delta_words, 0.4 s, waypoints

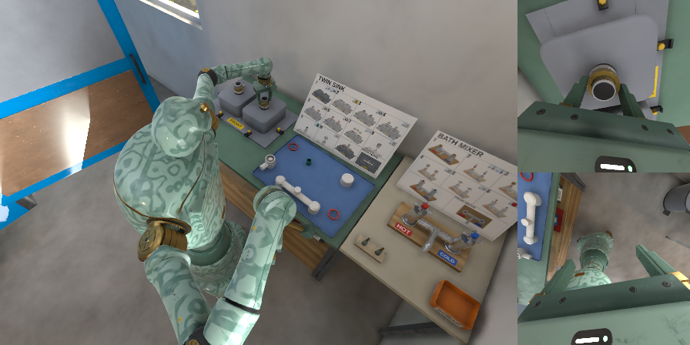R 21 685 236, 0 100 0, -9 0 -100, 110. L 8 920 1117, 0 100 -1, -93 -1 -37, 56. Base. Camera 1067, -2 83 56, 100 3 0

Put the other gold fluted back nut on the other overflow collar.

R right 0 L right 2 up 1 cw 53 close 4 B500500500
